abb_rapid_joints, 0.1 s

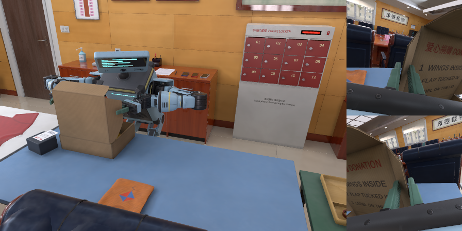R joints 134 70 -90 135 10 -45 86, 577 -209 1036, 93 37 0, 37 -93 0, 18. L joints 138 65 -95 137 7 -52 90, 571 181 1034, 93 -36 1, -36 -93 0, 17. Torso joints 259. Base. Camera 1577 818 1536, -87 -28 -41, -32 95 1
T_ROB_R: MoveAbsJ [134.1,69.6,-90.3,135.5,10.2,-44.6,85.6], vmax, fine, tool0;
T_ROB_R: g_MoveTo 18.4;
T_ROB_L: MoveAbsJ [137.7,64.6,-95.0,137.3,6.8,-51.5,90.4], vmax, fine, tool0;
T_ROB_L: g_MoveTo 16.7;
Set_torso [259.2];
Set_base [0.0,0.0,0.0];

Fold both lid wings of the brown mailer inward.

T_ROB_R: MoveAbsJ [134.0,69.2,-90.2,135.9,10.1,-46.2,85.7], vmax, fine, tool0;
T_ROB_R: g_MoveTo 18.2;
T_ROB_L: MoveAbsJ [137.7,63.9,-95.0,137.7,6.7,-53.4,90.3], vmax, fine, tool0;
T_ROB_L: g_MoveTo 16.1;
Set_base [0.1,0.0,0.0];
